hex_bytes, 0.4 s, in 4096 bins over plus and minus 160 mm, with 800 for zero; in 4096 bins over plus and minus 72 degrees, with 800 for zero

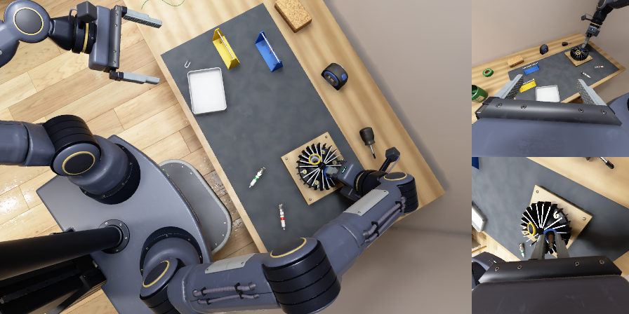R 259 904 93, -31 91 27, 79 40 -45, 19. L -171 671 323, 84 54 2, -3 9 -100, 110. Base. Camera 990, 0 99 15, 100 0 0

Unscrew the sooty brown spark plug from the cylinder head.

8068037F67F77F8981FFB800800800800800800000800800800
